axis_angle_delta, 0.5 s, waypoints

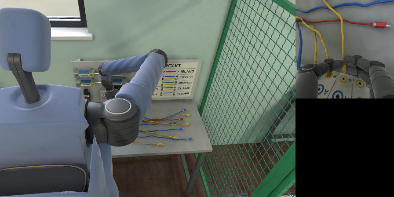R 820 -214 71, 11 -24 -97, -1 97 -24, 2, tips 0 -15 158, 15 6 161, -15 14 161. Base. Camera -428 -253 1289, 73 -11 -68, -11 -99 5

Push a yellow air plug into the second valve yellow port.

position: 2.4 0.0 0.2; rotation: -0.11 0.60 -0.79 1.3; gripper: 0.0; thumb: 0.0 1.4 -0.8; index: 0.0 -1.2 -0.8; middle: 0.0 -1.4 -0.8
base: 0.0 0.0 0.0
